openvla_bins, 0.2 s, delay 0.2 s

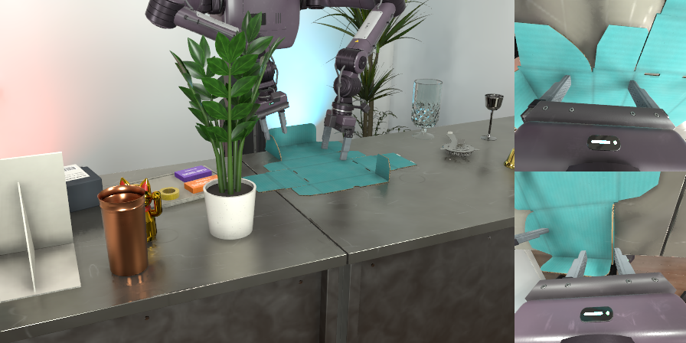R 59 -124 1826, 22 88 43, -89 36 -28, 51. L 243 -67 1819, -16 95 29, 38 33 -87, 109. Base. Camera 603, -1 -93 -36

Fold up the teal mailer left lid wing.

135 138 136 128 128 128 82 127 128 128 128 128 128 254 128 128 128
